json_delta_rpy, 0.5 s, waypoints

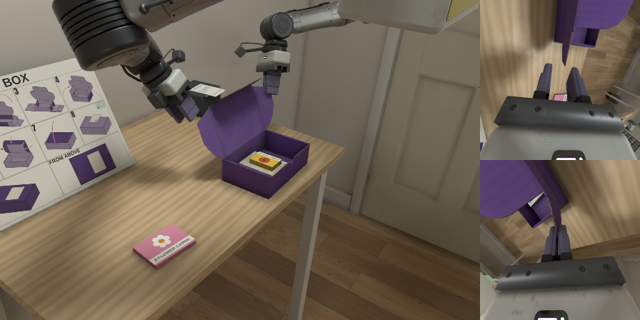R 364 -114 965, -22 37 -90, 86 -37 -36, 1. L 393 203 990, -35 -42 -84, -92 -1 39, 28. Base. Camera -238 873 1408, 50 -71 -51, -80 -60 5

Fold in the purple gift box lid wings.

{"right": {"position": {"x": 0.1, "y": 0.1, "z": -0.4}, "rotation": {"roll": 0.1, "pitch": 0.0, "yaw": 0.0}, "grip": 0.04}, "left": {"position": {"x": -25.2, "y": -15.9, "z": -31.8}, "rotation": {"roll": 0.0, "pitch": 0.0, "yaw": 1.8}, "grip": 0.00}}
